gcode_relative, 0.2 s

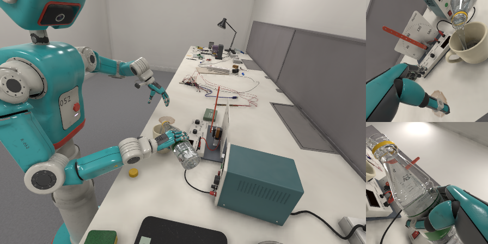R 440 10 117, 64 48 -60, 50 33 80, 53, tips 13 0 82, 13 63 83, 2 62 83, -8 63 81, -19 69 67. L 318 221 145, 0 0 -100, -100 0 0, 63, tips 10 8 81, 14 -69 82, 3 -70 83, -8 -70 80, -19 -69 68. Camera 483 -479 493, -6 85 -52, 99 12 8

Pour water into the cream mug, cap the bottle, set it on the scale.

T1 G91 G1 X0.4 Y-1.2 Z1.4 A-1.7 B-1.2 C-0.5 S38.0
